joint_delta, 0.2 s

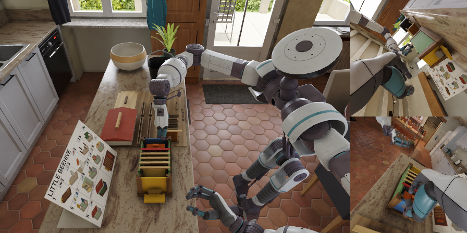R joints 108 47 -88 107 105 -58 -23, 643 -56 1129, -1 -1 -100, 18 98 -1, 10, tips 24 37 134, 26 79 136, 9 55 93. L joints 69 94 -85 126 -122 -42 96, 575 342 1152, 96 -13 24, 15 99 -7, 26, tips 21 -35 153, 29 -81 154, 6 -81 155. Torso joints 520. Base. Camera 712 767 1986, -12 -74 -66, -99 14 2

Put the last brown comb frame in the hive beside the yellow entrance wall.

R488564502533514500457499t500500500i500500500m500500500 L501500500500501500499501t500501501i500501500m500500500 B500500500
